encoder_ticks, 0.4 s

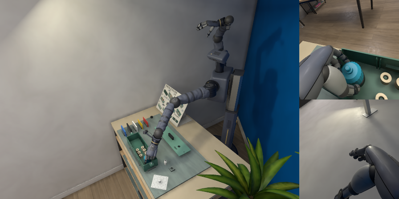R joints 163 12 -54 73 88 -104 36, 223 7 826, 68 7 -73, 59 54 60, 96, tips 15 -12 123, 21 106 124, 4 106 125, -13 107 122, -28 104 102. L joints 84 44 117 49 -87 -32 5, 349 877 78, 29 5 -96, 20 -98 0, 39, tips 15 -9 124, 15 -82 125, 7 -44 63, -10 -43 56, -22 -42 51. Torso joints 694. Base. Camera -243 1629 1219, 47 -70 -53, -86 -51 -10
3903,2189,1438,2880,3046,868,2453,96,15,-12,123,21,106,124,4,106,125,-13,107,122,-28,104,102,3005,2554,3381,2606,1060,1689,2099,39,15,-9,124,15,-82,125,7,-44,63,-10,-43,56,-22,-42,51,694,0,0,2048

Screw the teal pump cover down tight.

3903,2190,1438,2880,3046,868,2454,96,15,-12,123,21,106,124,4,106,125,-13,107,122,-28,104,102,2869,2489,3204,2531,878,1556,2780,35,15,-13,124,15,-79,125,7,-43,74,-10,-40,66,-21,-39,60,694,0,0,2048
